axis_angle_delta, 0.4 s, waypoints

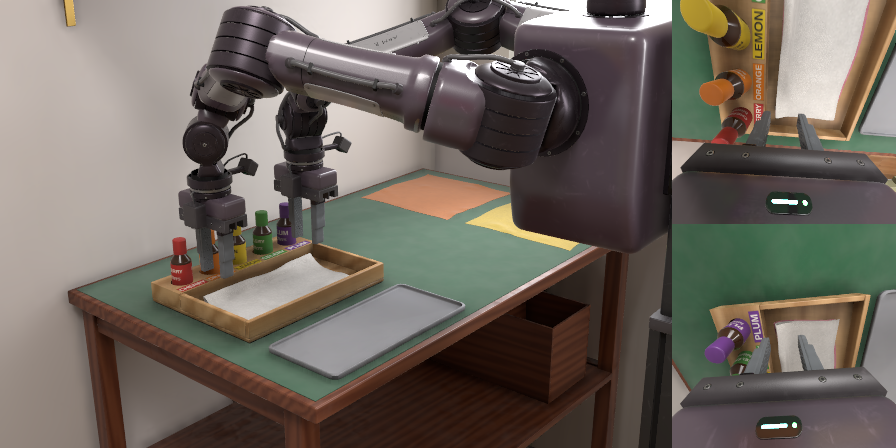R 583 28 74, 0 0 -100, -100 2 0, 39. L 587 233 75, 0 -1 -100, -100 1 0, 38. Base. Camera -445 1079 598, 64 -70 -33, -74 -67 -3

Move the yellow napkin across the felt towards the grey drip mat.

right position: -2.2 -3.8 1.0; rotation: 0.61 0.19 -0.77 0.4; gripper: 3.9
left position: -1.7 -1.6 1.0; rotation: -0.13 0.18 -0.97 0.5
base: 0.0 0.0 0.0
